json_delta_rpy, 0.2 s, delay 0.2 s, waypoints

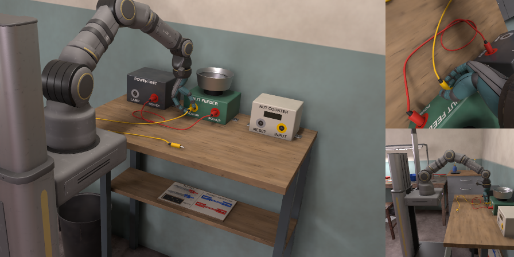R 559 -103 845, 12 -64 -76, 1 76 -65, 24, tips 13 21 104, 18 58 106, 4 57 105. Base. Camera -721 -694 1381, 84 37 -40, 43 -90 7

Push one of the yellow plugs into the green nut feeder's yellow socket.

{"arm": {"position": {"x": -1.9, "y": -0.9, "z": -1.3}, "rotation": {"roll": 0.0, "pitch": 0.0, "yaw": -1.0}, "grip": 0.30, "thumb": {"thumb_x": 0.4, "thumb_y": -0.3, "thumb_z": 0.0}, "index": {"index_x": 0.0, "index_y": -0.1, "index_z": 0.0}, "middle": {"middle_x": 0.0, "middle_y": 0.2, "middle_z": 0.1}}, "base": {"forward": 0.9, "left": 0.1, "turn_left": 0.0}}
